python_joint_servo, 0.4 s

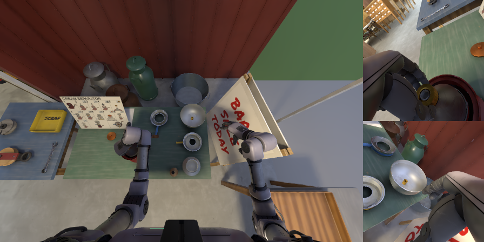R joints -11 19 126 32 -77 -17, 401 -280 285, 0 0 -100, 87 50 0, 96, tips 15 -12 123, 26 105 124, 5 106 125, -16 106 122, -40 102 103. L joints -1 -5 96 -40 -108 107, 340 348 213, 0 0 -100, 42 -91 0, 33, tips 15 -23 124, 23 -72 125, 5 -71 125, -11 -40 65, -27 -38 58. Torso joints 619. Base. Head 0 69. Camera 216 0 987, 36 0 -93, 0 -100 0
right.servo_j([-0.189, 0.339, 2.193, 0.552, -1.351, -0.295])
right.gripper.move(0.096)
right.move_thumb(0.015, -0.012, 0.123)
right.move_index(0.026, 0.105, 0.124)
right.move_middle(0.005, 0.106, 0.125)
right.move_ring(-0.016, 0.106, 0.122)
right.move_little(-0.040, 0.102, 0.103)
left.servo_j([-0.021, -0.081, 1.668, -0.698, -1.882, 1.874])
left.gripper.move(0.033)
left.move_thumb(0.015, -0.023, 0.124)
left.move_index(0.023, -0.072, 0.125)
left.move_middle(0.005, -0.071, 0.125)
left.move_ring(-0.011, -0.040, 0.065)
left.move_little(-0.027, -0.038, 0.058)
torso.move(0.619)
base.move(0.000, 0.000, 0.000)
head.move(0.000, 1.200)

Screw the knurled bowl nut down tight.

left.servo_j([-0.221, -0.082, 1.858, -0.707, -1.471, 1.324])
left.gripper.move(0.018)
left.move_thumb(0.017, -0.047, 0.118)
left.move_index(0.022, -0.059, 0.122)
left.move_middle(0.005, -0.060, 0.122)
left.move_ring(-0.011, -0.040, 0.061)
left.move_little(-0.027, -0.038, 0.055)
head.move(-0.002, 1.200)
